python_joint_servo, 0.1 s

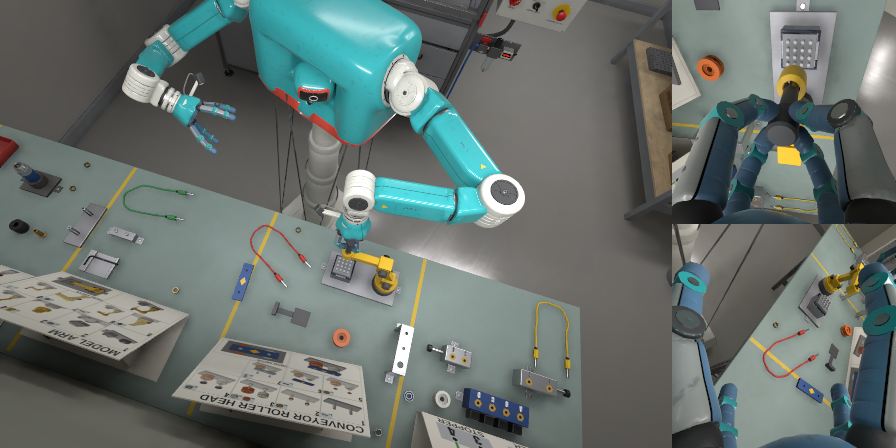R joints 41 42 -30 108 114 -84 34, 343 -96 322, -41 76 -51, 89 46 -3, 126, tips 0 -73 123, 72 0 123, 0 72 123, -72 0 123. L joints 40 82 -40 132 78 -92 126, 343 367 257, 9 11 -99, -37 -92 -14, 17, tips 0 15 122, 15 0 123, 0 -16 122, -16 0 122. Torso joints 615. Base. Camera 674 501 1080, -38 -22 -90, -64 76 9
right.servo_j([0.713, 0.729, -0.529, 1.884, 1.996, -1.468, 0.599])
right.gripper.move(0.126)
right.move_thumb(0.000, -0.073, 0.123)
right.move_index(0.072, 0.000, 0.123)
right.move_middle(0.000, 0.072, 0.123)
right.move_ring(-0.072, 0.000, 0.123)
left.servo_j([0.696, 1.429, -0.706, 2.310, 1.366, -1.612, 2.196])
left.gripper.move(0.017)
left.move_thumb(0.000, 0.015, 0.122)
left.move_index(0.015, 0.000, 0.123)
left.move_middle(0.000, -0.016, 0.122)
left.move_ring(-0.016, 0.000, 0.122)
torso.move(0.615)
base.move(0.000, 0.000, 0.000)

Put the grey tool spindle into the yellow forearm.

left.servo_j([0.691, 1.424, -0.711, 2.306, 1.355, -1.609, 2.195])
left.gripper.move(0.002)
left.move_thumb(-0.001, -0.005, 0.110)
left.move_index(-0.016, 0.000, 0.100)
left.move_middle(-0.003, 0.013, 0.102)
left.move_ring(0.013, 0.000, 0.103)
